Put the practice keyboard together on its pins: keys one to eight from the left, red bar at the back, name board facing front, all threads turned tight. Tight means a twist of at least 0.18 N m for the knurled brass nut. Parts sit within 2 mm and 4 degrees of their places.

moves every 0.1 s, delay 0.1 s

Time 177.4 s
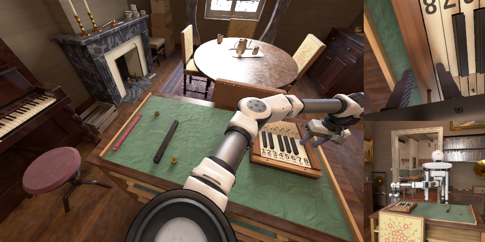C548 R643629330500600499404500528039e553573320 E499547

hold
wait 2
R500494500
R499489500500500500488
R495488501500498500500
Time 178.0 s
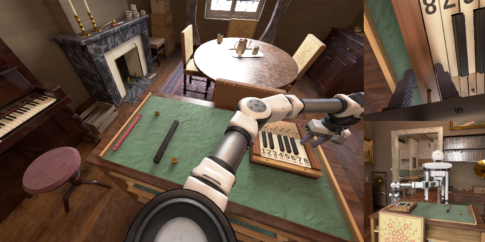C548 R643628330500600499404500528035e553573320 E499547

R487491502500494500500
R471493505500488501500
R453495510500482501493
R444499511500477500500
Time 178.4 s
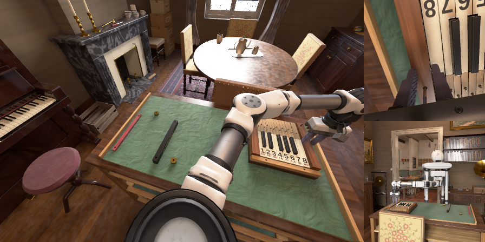C548 R638625331501600500402501520023e547570323 E499547

R441501512500474501500
R439500512500473501500
R437500512499472500500e438501515
R436500512499472500500
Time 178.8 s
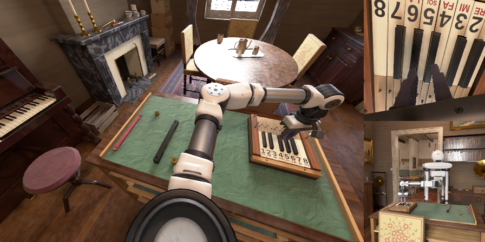C548 R613624336501600501401501485023e523568333 E499547

R437500512499473501500
R437500512500473501500
R437500512500473500500
R437500512499473500500
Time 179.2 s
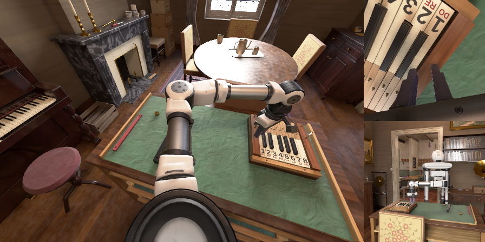C548 R587624341501600501415501447023e496568336 E499547

R438500512499473501500
R438500512500473501500
R438500512500473500500
R438500512499473500500
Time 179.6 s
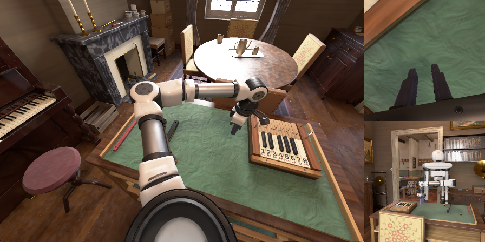C548 R560624346500600501443501418023e471567331 E499547

R439500513499473501500e451501474
R439500513500473501500
R438500512500474500500
R438500512500474500500
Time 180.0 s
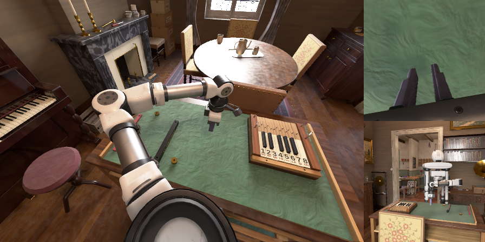C548 R533625352500600500480500402023e449567319 E499547

R438499512500473501500
R439500513500473501500
R438500513500473501500
R438500512500473500500
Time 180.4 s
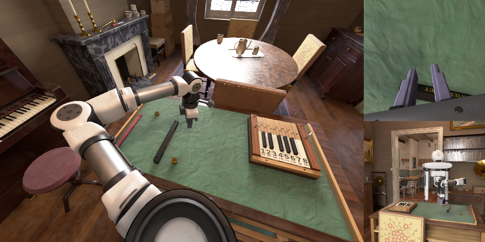C548 R507624357500600500520500402023e433566304 E499547

R438500512500474500500
R439500512500474501500e483503474
R438500513500473501500
R438501513500473500500
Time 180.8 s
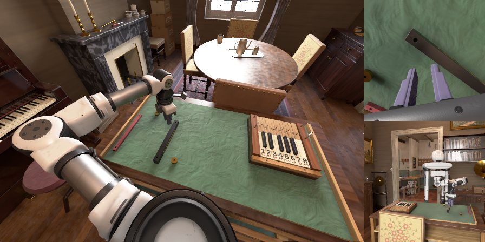C548 R480624362500600500556500417023e424566292 E499547

R438501512500473500500
R439500512500474501500
R441500512500475501500
R449500510500478501500
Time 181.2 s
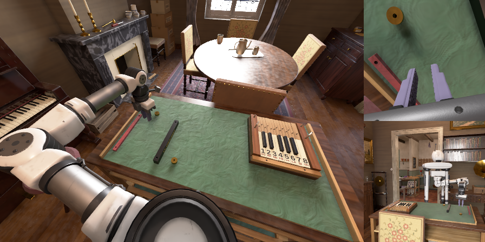C548 R453624368500600500584500446023e420566284 E499547

R459500508500482501500
R475500505500489501500
R488501503500495501500
R496501501501498500500
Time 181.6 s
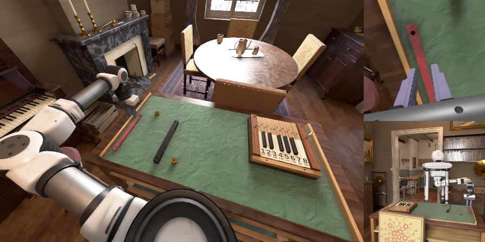C548 R436624371500600500595500470023e419566282 E499547

R499500501
hold
hold
hold
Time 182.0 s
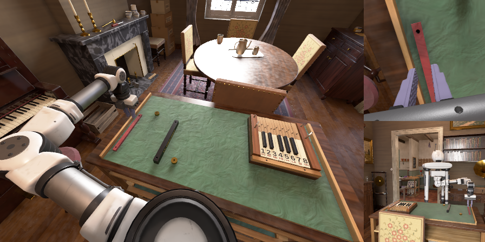C548 R435625371500600500596500472023e419567282 E499547

hold
R501507501
R501515502
R501522502
R501525501
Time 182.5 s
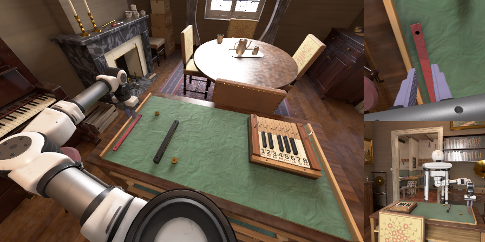C548 R435628372500600501596500472023e419568283 E499547

R501523500
R500519500
R500513499
R500507500
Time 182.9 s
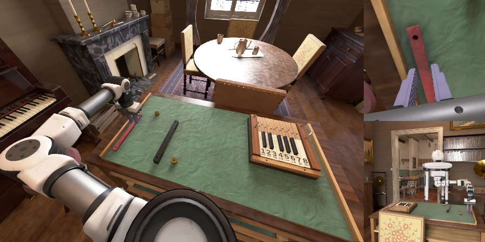C548 R435637372500600500596500472023e419573283 E499547

R500503500
hold
hold
hold
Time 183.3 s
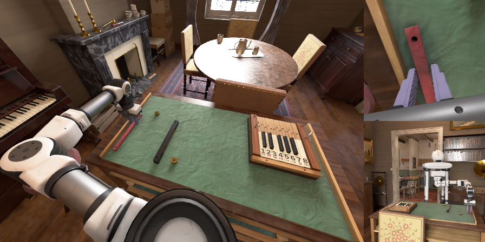C548 R435639372500600500596500472023e419574283 E499547

R500500500500500501477
hold
hold
hold
hold
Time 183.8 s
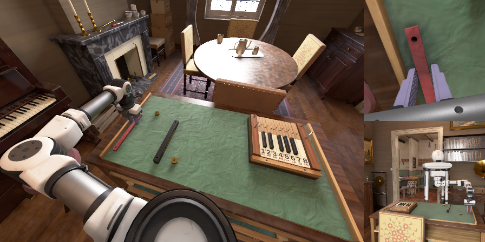C548 R435639372499600500596501472021e419574283 E499547

hold
R500496500
R500488500
R503471500
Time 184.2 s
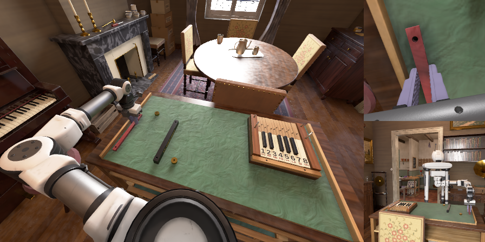C548 R435638372499600500596501472017e419573283 E499547

R508451500500498500500
R520445500500494500500
R536453500500491500500
R550469499499488500500
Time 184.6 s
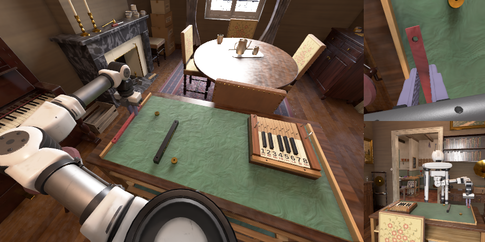C548 R441619372499600501597501477017e420564284 E499547

R559486499499485499500
R563497499500484499500
R564500499500483500500
R565500498500483500500e518495526
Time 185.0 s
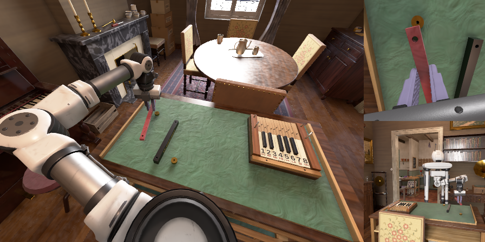C548 R467613372499600500600501499017e425557290 E499547

R565500498500483500500
R564500498500484499500
R564500499500483499500
R564500499500483500500
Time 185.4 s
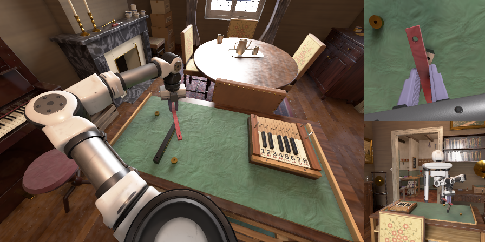C548 R494613371499600500597501523017e433555301 E499547

R564500499500483500500
R564500499500483500500
R564500498500483500500
R564500498500484500500
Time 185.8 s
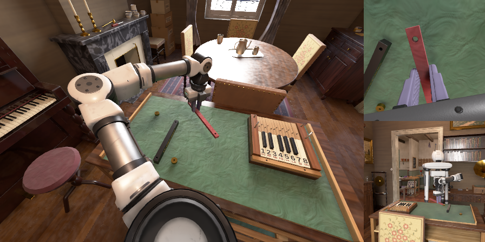C548 R522613370499600499588501547017e448551314 E499547

R564500499501484499500
R564500499501483499500
R565499499500483500500
R565500499500483500500
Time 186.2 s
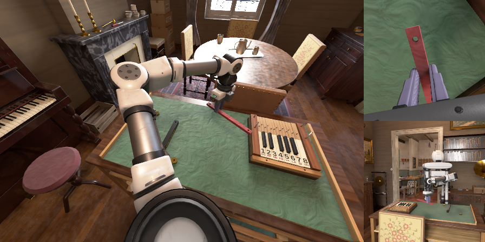C548 R550613370500600499574501567017e468549325 E499547

R564500499501484500500
R564500499501484499500
R564500499501483499500
R564500499500483500500
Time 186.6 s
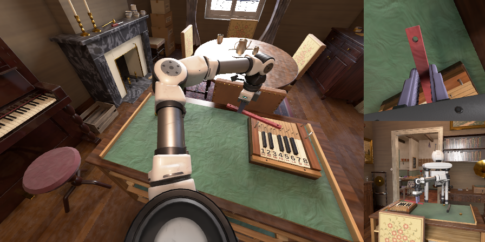C548 R577613369500600499555501583017e492550331 E499547

R564500499500484500500
R558503499501485499500
R548509499501487499500
R535514500501491500500
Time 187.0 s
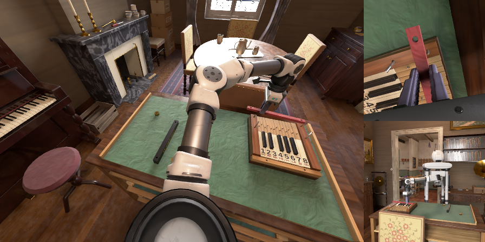C548 R603614368500600499534501594017e519553331 E499547

R520515500501495500500
R508511500
R502505501
R500501501
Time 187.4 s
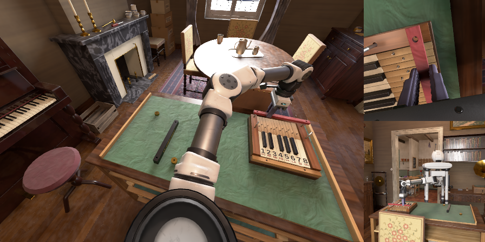C548 R611619368500600500528500596017e529558329 E499547

hold
hold
R499501500498500500500
R499503499497500501500
R500505499
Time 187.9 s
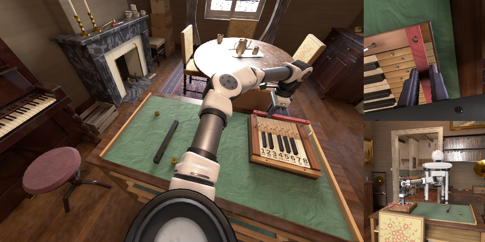C548 R611620368500600499528501596017e530558330 E499547

R500507499499500500500
R500507500
R500507500
R500508500
